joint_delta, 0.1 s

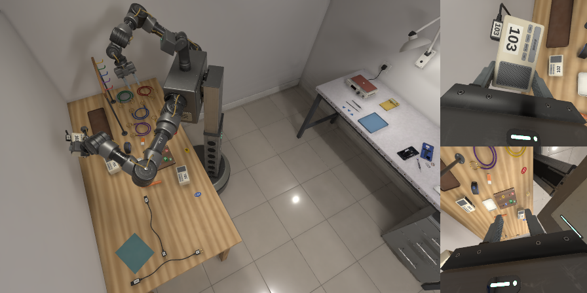R joints 126 0 -89 96 -67 51 76, 358 69 464, -31 17 -93, -80 -58 16, 46. L joints 117 91 -94 117 -62 0 -131, 506 511 393, 72 -20 -66, -67 -44 -60, 70. Torso joints 785. Base. Camera -281 1073 1450, 6 -55 -83, -99 -15 3

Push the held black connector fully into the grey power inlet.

R501498506505500497509500 L503508503504500503498490 B493500516
